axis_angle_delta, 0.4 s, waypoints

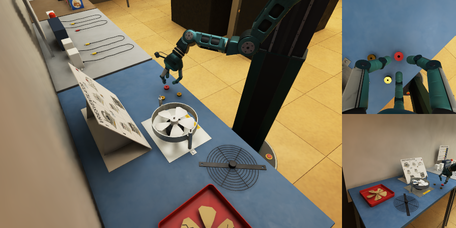R 226 -459 67, 8 -26 -96, -95 26 -15, 42, tips 0 -29 152, 25 15 152, -25 15 153. Base. Camera 958 26 717, -58 -38 -72, -52 86 -4

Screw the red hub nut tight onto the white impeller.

position: 0.5 -1.3 -2.0; rotation: 0.96 0.28 0.00 14.3; gripper: 4.0; thumb: 0.0 0.1 0.0; index: -0.1 -0.1 0.0; middle: 0.2 -0.1 0.0
base: 0.0 0.0 0.0
